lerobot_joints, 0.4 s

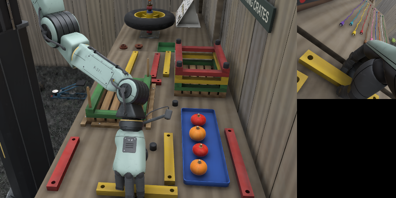R joints 18 26 54 -33 -59 63, 651 -278 871, 0 1 -100, 35 -94 -1, 27, tips 19 32 149, 31 78 150, 8 78 150, -14 49 79. Torso joints 836. Base. Camera 909 -758 1483, -36 78 -52, 91 42 0
{"j1.pos": 18.5, "j2.pos": 25.6, "j3.pos": 53.8, "j4.pos": -32.9, "j5.pos": -59.0, "j6.pos": 63.3, "grip.pos": 24, "thumb_x.pos": 19.4, "thumb_y.pos": 31.7, "thumb_z.pos": 149.5, "index_x.pos": 31.3, "index_y.pos": 77.5, "index_z.pos": 150.4, "middle_x.pos": 8.2, "middle_y.pos": 78.4, "middle_z.pos": 150.1, "ring_x.pos": -13.7, "ring_y.pos": 48.6, "ring_z.pos": 79.2, "t1.pos": 836.4, "forward.pos": 0.0, "left.pos": 0.0, "turn_left.pos": 0.0}

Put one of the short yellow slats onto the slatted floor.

{"j1.pos": 15.8, "j2.pos": 17.5, "j3.pos": 73.9, "j4.pos": -31.3, "j5.pos": -71.2, "j6.pos": 60.0, "grip.pos": 8, "thumb_x.pos": 22.4, "thumb_y.pos": 59.4, "thumb_z.pos": 140.2, "index_x.pos": 29.2, "index_y.pos": 63.8, "index_z.pos": 145.8, "middle_x.pos": 7.3, "middle_y.pos": 65.4, "middle_z.pos": 144.7, "ring_x.pos": -13.7, "ring_y.pos": 48.7, "ring_z.pos": 73.5, "t1.pos": 836.5, "forward.pos": -0.2, "left.pos": 0.0, "turn_left.pos": 0.0}
